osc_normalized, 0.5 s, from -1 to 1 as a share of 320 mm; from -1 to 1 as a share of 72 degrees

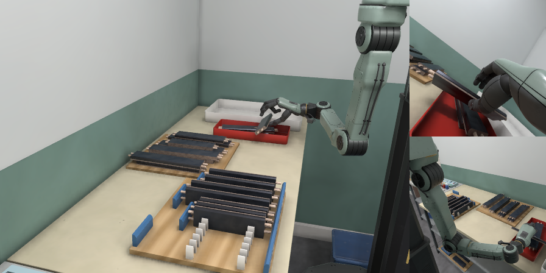R 430 -398 920, 75 -8 -66, 65 -7 76, 43, tips 20 25 149, 31 86 150, 8 87 150, -13 48 79. Base. Camera 416 1432 1443, 16 -93 -33, -98 -18 2

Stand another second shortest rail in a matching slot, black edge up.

[0.066, -0.002, 0.013, -0.031, 0.311, -0.048, 0.28, 0.000, 0.000, 0.000, 0.000, 0.000, 0.000, 0.000, 0.000, 0.000, 0.000, 0.000, 0.000, 0.000, 0.000, 0.000]
